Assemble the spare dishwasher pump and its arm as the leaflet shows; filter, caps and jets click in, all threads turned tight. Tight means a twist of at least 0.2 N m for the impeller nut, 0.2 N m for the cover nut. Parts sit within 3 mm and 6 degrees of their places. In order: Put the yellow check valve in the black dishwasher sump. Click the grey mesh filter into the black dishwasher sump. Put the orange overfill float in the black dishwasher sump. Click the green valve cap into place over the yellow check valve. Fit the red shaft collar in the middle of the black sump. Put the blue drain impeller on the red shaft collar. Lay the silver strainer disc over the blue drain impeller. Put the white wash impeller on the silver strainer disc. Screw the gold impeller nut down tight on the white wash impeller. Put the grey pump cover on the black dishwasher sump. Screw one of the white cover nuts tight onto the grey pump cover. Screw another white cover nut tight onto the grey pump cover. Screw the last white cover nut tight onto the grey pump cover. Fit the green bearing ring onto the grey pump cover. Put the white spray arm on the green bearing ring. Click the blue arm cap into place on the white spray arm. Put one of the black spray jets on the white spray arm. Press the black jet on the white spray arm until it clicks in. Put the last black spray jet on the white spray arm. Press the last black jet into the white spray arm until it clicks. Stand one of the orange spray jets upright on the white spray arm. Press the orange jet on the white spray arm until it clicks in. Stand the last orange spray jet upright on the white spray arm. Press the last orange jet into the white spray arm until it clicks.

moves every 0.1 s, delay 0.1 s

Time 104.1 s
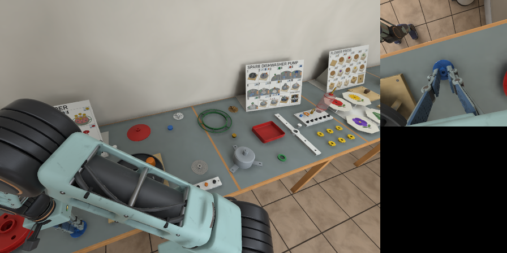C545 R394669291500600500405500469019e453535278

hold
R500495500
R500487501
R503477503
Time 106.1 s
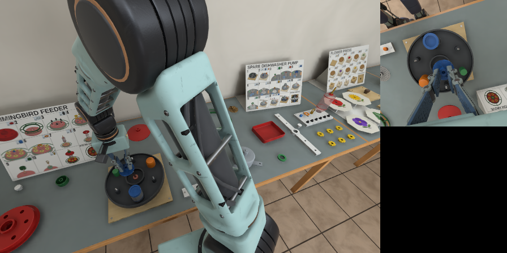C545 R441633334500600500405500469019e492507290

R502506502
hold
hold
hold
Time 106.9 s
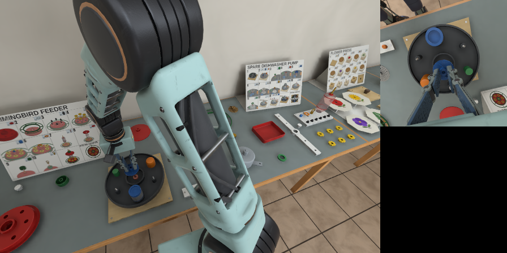C545 R443638336500600500405500469019e491508292

R500505500
R500505500
R500504500
hold
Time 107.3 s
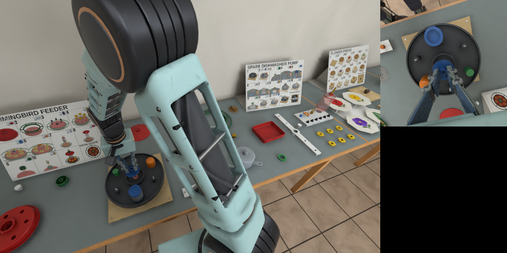C545 R443640336500600500405500469019e490509293

hold
hold
R500508500
R500518500
R500524500
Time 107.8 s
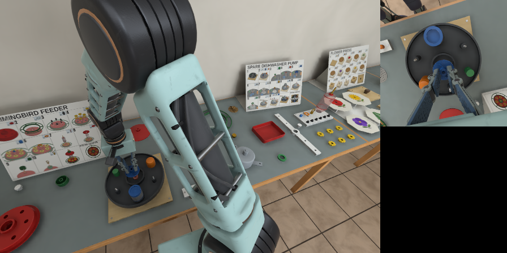C545 R443642336500600500405500469019e489510294

R500524500
R500519500
R500513500
hold
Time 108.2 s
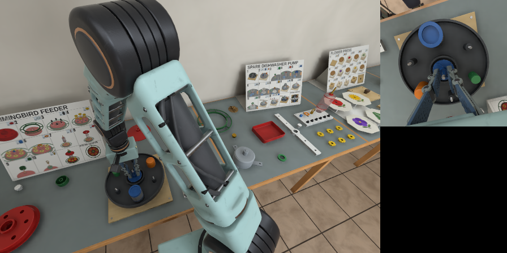C545 R443651336500600500405500469019e484514298

hold
hold
R500500500500500500510
hold
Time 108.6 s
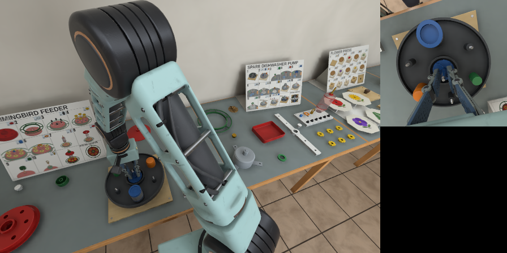C545 R443653336500600500405500469019e484515299

hold
hold
R500499500
R500491500
R500481500
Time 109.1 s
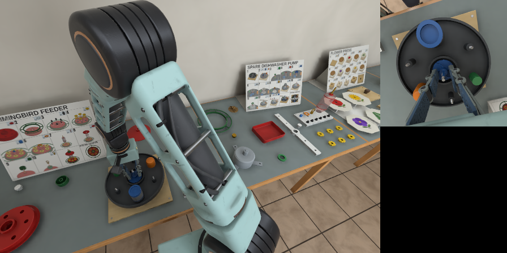C545 R443653336500600500405500469029e484514299

R501471500
R503467501
R515474505
R528486509
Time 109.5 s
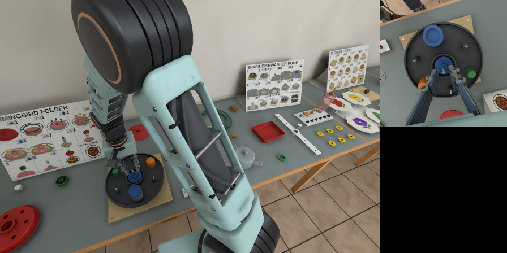C545 R444641336499600501405500469029e490509294

R541498512
R548505515500500500503
R551510515
R551511515
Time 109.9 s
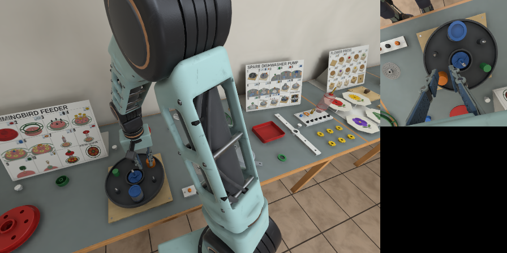C545 R460639341499600501405499469029e499506293

R549511515
R550511515
R552512515
R550512515500501499504
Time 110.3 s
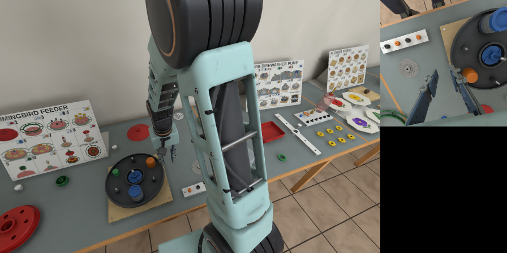C545 R483644347499600501405499469032e506505298

R550513515
R549516514500500499504
R544522513
R535526511500500500500
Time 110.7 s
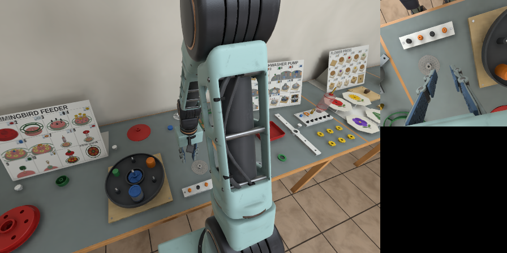C545 R505650353500600500405500469036e513507305

R523525507
R511520503
R502510501
R500503500
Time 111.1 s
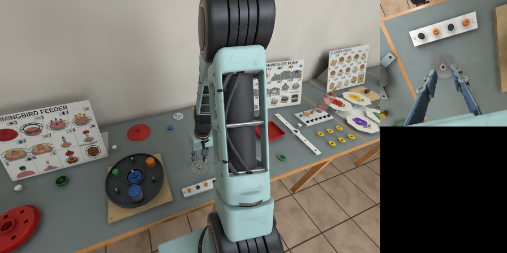C545 R516661356499600500405499469036e518513315

hold
hold
R500506500
R500512500
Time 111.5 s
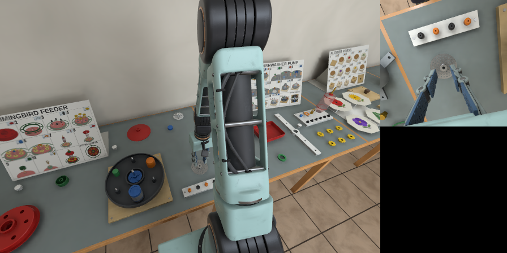C545 R516661356500600500405500469036e518514316

R500515500
R500516501
R500515500
R500511500
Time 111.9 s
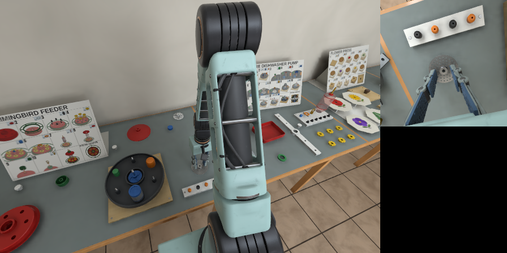C545 R516668356500600500405500469036e517517321

R500506500
hold
R500500500
R500500500500500499464
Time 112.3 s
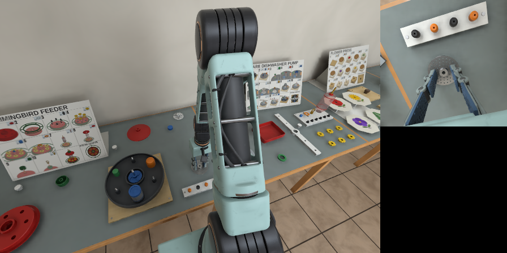C545 R516671356500600500405500469036e517520323

hold
hold
hold
hold
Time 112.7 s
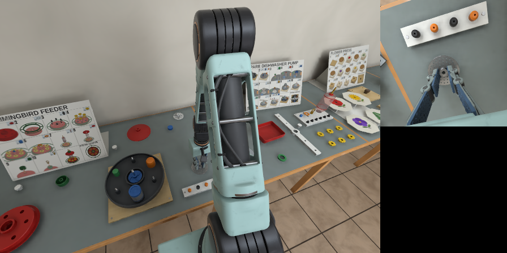C545 R516671356501600500405501469021e516520323

hold
R500498499
R499492499
R498483500
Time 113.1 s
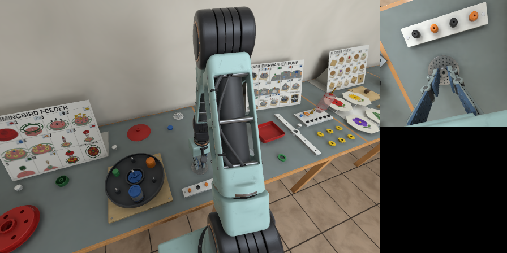C545 R516670356501600500405501469021e516519323

R493472499
R486464496
R477462492
R469465490
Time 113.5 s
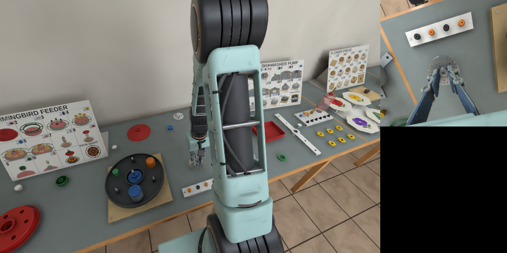C545 R511657355500600501405501469021e515512314

R462471489
R458476488
R456481487
R456484486
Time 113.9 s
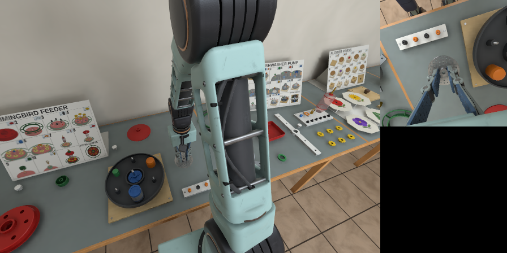C545 R494645350501600500405501469021e510506300

R455486486
R454487487
R454489487
R453488486
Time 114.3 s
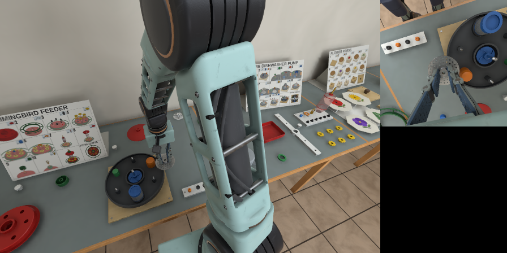C545 R474639344501600500405501469021e504504294

R454489486
R455490486
R457494487
R461500488
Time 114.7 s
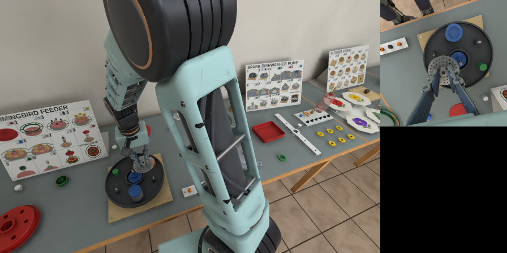C545 R454634339501600500405501469021e498505291

R473507492
R485511496
R495507499
hold
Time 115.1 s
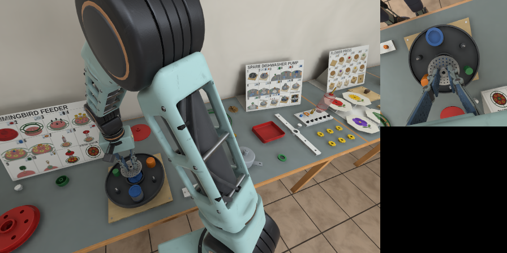C545 R443637336501600500405500469021e491508292

hold
hold
R501504500
R502507500
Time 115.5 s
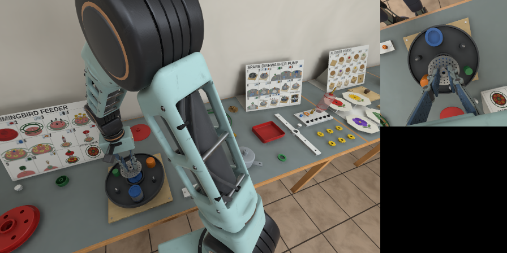C545 R443637336500600500405500469021e491508293

R501508500
R500506500
R500506500
R500505500
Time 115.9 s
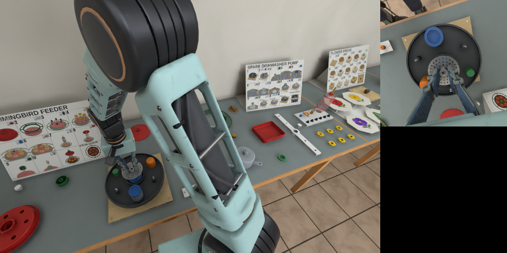C545 R444641336500600500405500469021e490509294

R500503500
hold
hold
R500506500
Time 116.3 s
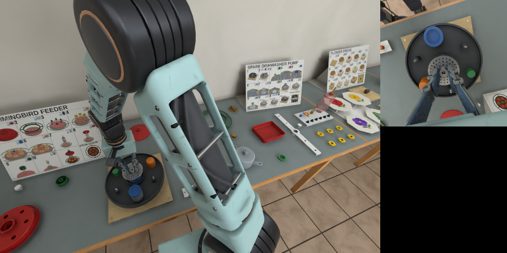C545 R444642336500600500405500469021e489510295

R500513500
R500516500
R500516500e489507503
R500512500e492505501
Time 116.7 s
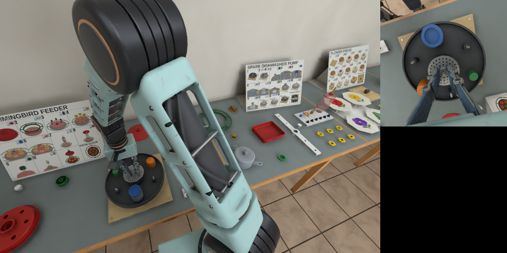C545 R444647336500600500405500469021e487512296

R501508500
R501504500
hold
hold
R500501500500500500510
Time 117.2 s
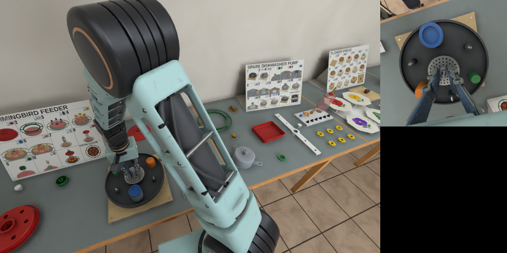C545 R443650336500600500405500469021e485513297

hold
hold
hold
R500495500
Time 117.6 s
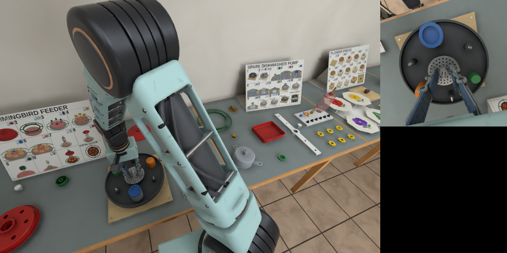C545 R444650336500600500405500469031e485513297

R500487500
R501476502
R501467504
R504469513501500500500
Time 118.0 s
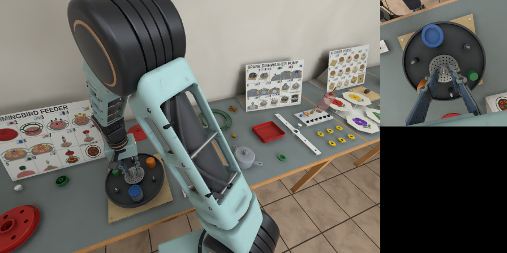C545 R444644336500600500405500469031e488511295

R510477528502500500500
R514488540502500501500
R516497547503500501500
R517504550504500501500
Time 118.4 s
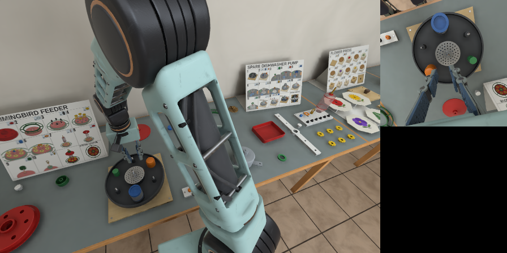C545 R448634347499600503405500469031e493508295

R517506549504500501500
R517507548504500501500
R517508549504500501500
R517508549504500501500
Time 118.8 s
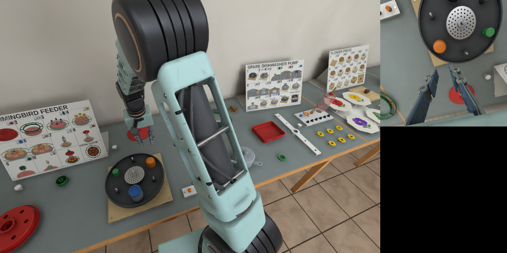C545 R456636368498600508405500469031e494513304

R517508550504500502500
R517507550504500502500
R517507550504500501500
R517508550505500501500
